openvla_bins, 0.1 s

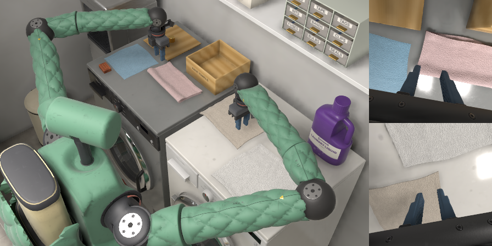R 225 5 1754, 3 68 73, -82 43 -37, 27. L -115 -314 2080, 2 68 73, 57 60 -57, 39. Base. Camera 2265, -2 -68 -73

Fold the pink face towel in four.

128 128 128 128 128 128 63 130 135 139 128 128 128 91 128 128 128
